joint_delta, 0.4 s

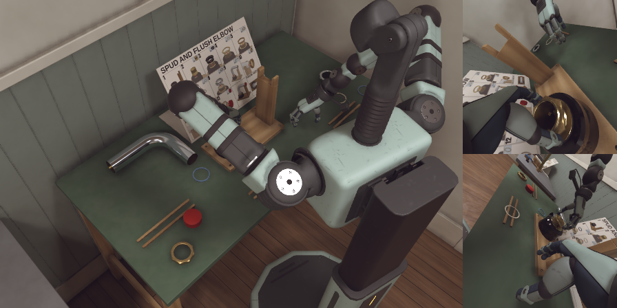R joints 121 41 21 118 2 -5 -95, 417 -157 875, -1 0 -100, 34 94 0, 68, tips 13 -1 104, 20 79 106, 5 79 105, -8 34 55. L joints 118 23 26 102 -2 -6 -71, 507 93 890, -1 0 -100, -49 87 1, 67, tips 12 0 105, 19 -80 106, 5 -81 105, -8 -36 47. Torso joints 754. Base. Camera -351 591 2013, 54 -31 -79, -50 -86 0

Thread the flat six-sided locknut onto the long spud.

R500500500501500500500500t500500500i500499500m500500500 L507501500504502498502485t501487500i500507501m500506500r500500500 B500500500
